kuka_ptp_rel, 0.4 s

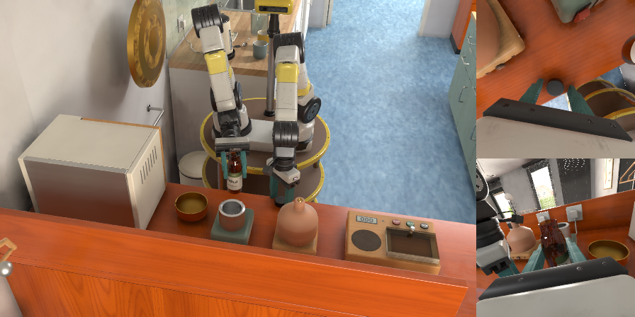R joints -7 14 10 139 4 -52 -13, 640 -4 118, 95 28 -14, 28 -96 0, 47. L joints -32 31 -39 90 11 64 130, 619 143 15, 0 0 -100, -68 -73 0, 60. Camera 1795 235 1070, -78 -16 -60, -20 98 1

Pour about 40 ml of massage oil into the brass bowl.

R: PTP_REL {A1 0.53, A2 -1.11, A3 -0.22, A4 -0.47, A5 -0.43, A6 3.12, A7 0.40}
R: GRIP(37.2)
L: PTP_REL {A1 -0.24, A2 -0.42, A3 -0.18, A4 -0.77, A5 -0.28, A6 1.15, A7 0.25}
